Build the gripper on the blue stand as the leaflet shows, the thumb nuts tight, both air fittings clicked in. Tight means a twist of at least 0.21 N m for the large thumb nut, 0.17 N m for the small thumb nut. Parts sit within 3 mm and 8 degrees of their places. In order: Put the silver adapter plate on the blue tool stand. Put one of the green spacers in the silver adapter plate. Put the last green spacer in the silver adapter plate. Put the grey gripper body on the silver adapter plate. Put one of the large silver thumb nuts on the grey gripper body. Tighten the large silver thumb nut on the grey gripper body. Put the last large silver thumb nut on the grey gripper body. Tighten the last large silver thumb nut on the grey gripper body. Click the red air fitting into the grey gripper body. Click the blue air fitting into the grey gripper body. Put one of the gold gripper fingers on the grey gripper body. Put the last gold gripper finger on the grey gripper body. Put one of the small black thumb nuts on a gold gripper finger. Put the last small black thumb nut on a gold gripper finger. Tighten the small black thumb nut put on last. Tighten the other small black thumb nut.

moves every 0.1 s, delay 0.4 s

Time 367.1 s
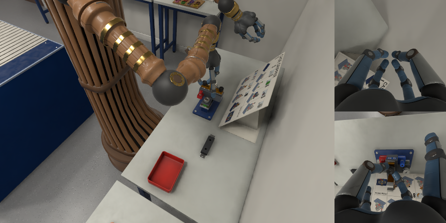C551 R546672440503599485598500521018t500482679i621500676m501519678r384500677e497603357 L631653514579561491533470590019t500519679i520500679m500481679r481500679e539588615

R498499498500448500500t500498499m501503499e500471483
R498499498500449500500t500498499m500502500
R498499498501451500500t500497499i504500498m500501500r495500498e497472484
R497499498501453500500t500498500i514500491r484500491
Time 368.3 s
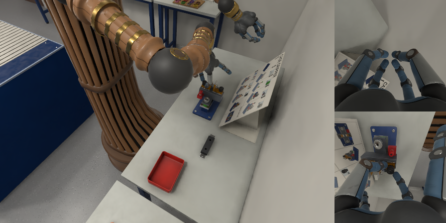C551 R546672439515599504472500596029t500476679i641500662m500524679r360500662e497576343 L631653514579561491533470590019t500519679i520500679m500481679r481500679e539588615

R499500500500501500500t500505500m500494500
hold
R499499499500501500500t500505500m500495499
R499499499500501500500t500502498i499500501m500495497
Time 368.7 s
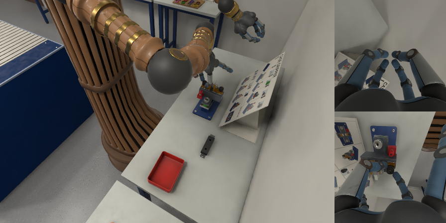C551 R546672439515599505472500596029t500476679i645500658m500524679r355500658e497576343 L631653514579561491533470590019t500519679i520500679m500481679r481500679e539588615

R499500499500501500500t500506496i495500505m500489494r505500504
R499500500500509500500t500509494i492500506m500484490r507500506
R498499500500526500500i492500506m500484491r508500506
R498499500499540500500i492500506m499485492r508500506e503521510
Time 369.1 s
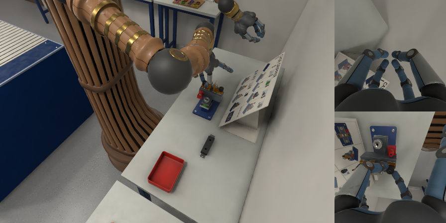C551 R546672439515599505473500596020t500481679i646500657m500520680r354500658e497576343 L631653514579561491533470590019t500519679i520500679m500481679r481500679e539588615

R498499501499546500500i492500506r508500506
R499499501499548500500i492500505r508500505e505525515
R499499501500549500500i492500505r508500505
R500499501500550499500i492500505r508500505
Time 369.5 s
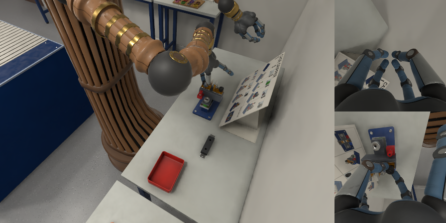C551 R546673440515599501499499600018t500481678i638500664m501519678r362500664e497582345 L631653514579561491533470590019t500519679i520500679m500481679r481500679e539588615

R500499501499551499500i492500505r508500505e502526518
R500499500499552500500i491500505r509500505
R500499500499537500500i493500504r508500504
R499499500500515500500
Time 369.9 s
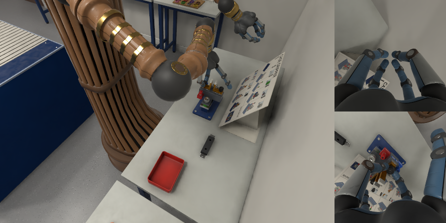C551 R546673440511599490567500575018t500481678i628500670m501519679r371500670e498595352 L631653514579561491533470590019t500519679i520500679m500481679r481500679e539588615

Ri496500502m498486492r505500502
hold
Rt500508496i499500500m498488494r502500501
Rt500504498i501500500m499494497r499500500
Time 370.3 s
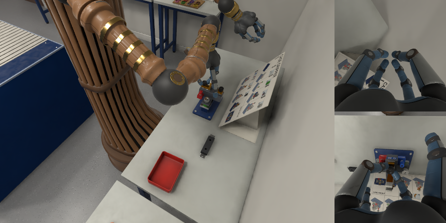C551 R546673440503599485598501521018t500481678i619500676m501518678r381500675e497603357 L631653514579561491533470590019t500519679i520500679m500481679r481500679e539587615

R498499500500498499500t500499500i502500499m501500500r498500499
R498499500500483499500t500499500m500501500e504487495
R498499499500462500500t500498500m500502500
R497499498500450500500t500498500m500502500
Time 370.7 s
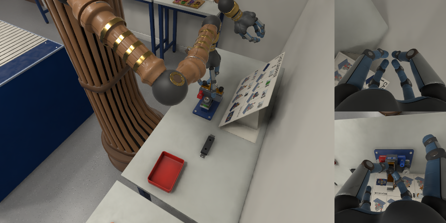C551 R546673440503599485598500521019t500480678i617500677m500518679r384500677e497603357 L631653514579561491533470590019t500519679i520500679m500481679r481500679e539587615

R497499498500448500500t500498499m500503499e500471483
R498499498500450500500i502500499r498500499
R498499498500451500500i512500493m500503500r488500493e499471485
R498499498501452500500t500500501i517500490r480500488
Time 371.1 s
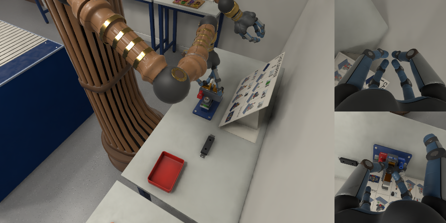C551 R546673440510599488577500564024t500478679i618500676m500521679r382500676e498595353 L631653514579561491533470590019t500519679i520500679m500481679r481500679e539588615

R499499498501454500500t500500501i519500488r480500488
R498499498501458500500i515500489r485500490e497478490
R498499499501474500500i511500491r490500493
Ri507500494r494500495
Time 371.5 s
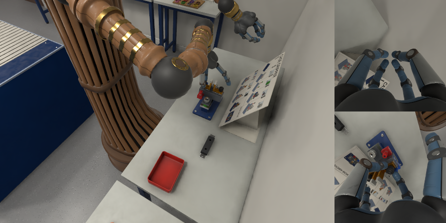C551 R546673440516599498512500599028t500476678i628500671m500523678r372500670e498582346 L631653514579561491533470590019t500519679i520500679m500481679r481500679e539588615

hold
R499499499i502500498r498500498
Rt500503500m500498500r498500498
Rt500505500m500496500
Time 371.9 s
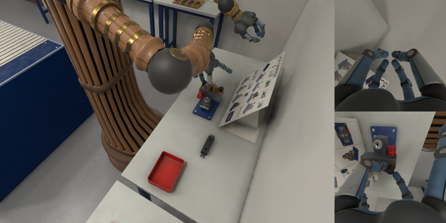C551 R546673439515599505471500596028t500476679i644500659m500524679r355500659e497576343 L631653514579561491533470590019t500519679i520500679m500481679r481500679e539588615

R499499500500501500500t500505500
Rt500505500m500495500
R498499500500501500500t500501499m500499499
R498499500500501500500t500504497i498500502m500494496r499500499
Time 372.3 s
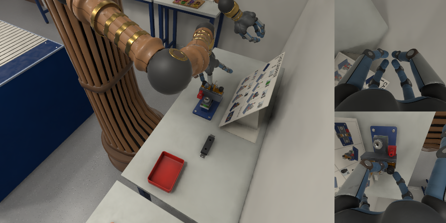C551 R546672439515599505472499596024t500479679i645500658m500523679r357500660e497576343 L631653514579561491533470590019t500519679i520500679m500481679r481500679e539588615

R498500500500505500500t500508495i495500504m500488493r503500502
R499499500500520500500t500510495i492500506m500486493r507500505
R499499500500537500500t500510495i492500506r508500506e503519510
R498499501499546500500i492500506m498487493r505500504
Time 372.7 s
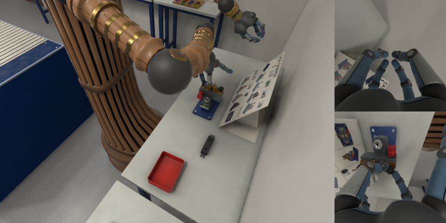C551 R546672439515599505474500596021t500481679i645500658m500521678r357500660e497576343 L631653514579561491533470590019t500519679i520500679m500481679r481500679e539588615

R499499501499548500500i492500505r502500501
R499499501499548500500i492500505e504526516
R499499501500549500500i492500505
R500499501500551499500i494500504r498500498e503527519
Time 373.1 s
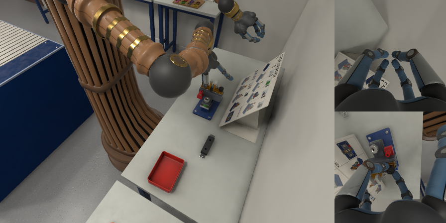C551 R546672439515599497521500598018t500482678i637500664m501520678r370500670e497584346 L631653514579561491533470590019t500519679i520500679m500481679r481500679e539587615

R500499501499552499500i494500504
R500499500499542500500i494500504m499488494
R500499500500522500500i494500504
R499499500i493500504
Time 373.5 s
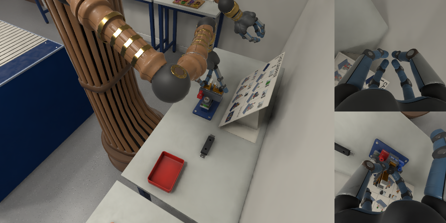C551 R546673440508599488582500557018t500482678i627500670m500519678r376500674e498596353 L631653514579561491533470590019t500519679i520500679m500481679r481500679e539588615

Ri493500503
hold
Rt500505497i499500500m499493496r497500498
Rt500501500i504500499m500499500r499500500
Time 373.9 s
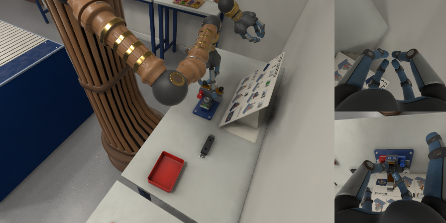C551 R546673440503599485598500521018t500482678i620500675m501519678r377500675e497603357 L631653514579561491533470590019t500519679i520500679m500481679r481500679e539588615

R499499499500489500500t500499500m500501500e504489497
R498499499500468500500t500499500i503500499m500502500
R497499499500452500500t500498499m500502499
R497499498500448500500m500502500r501500501e501471484
R498499497500449500500t500497499i505500497m500502500r496500498
